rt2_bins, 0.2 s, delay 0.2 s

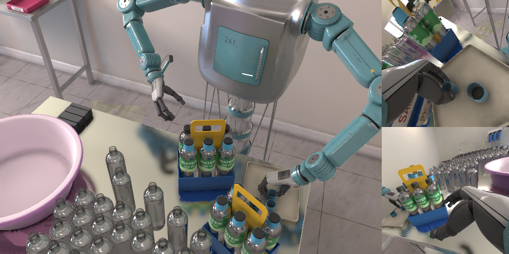R 346 -131 166, -9 81 -57, 99 11 0, 77, tips 15 1 124, 22 93 125, 4 92 125. L 406 306 35, -1 0 -100, -34 94 0, 27, tips 15 -26 124, 21 -68 125, 4 -68 125. Base. Camera 1123 385 1003, -61 -36 -71, -52 85 2

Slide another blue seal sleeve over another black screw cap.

0 128 128 128 128 128 128 49 128 128 128 128 128 128 128 128 128 124 117 159 128 128 123 221 128 128 128 128 128 128 128 128 128 128 128 128
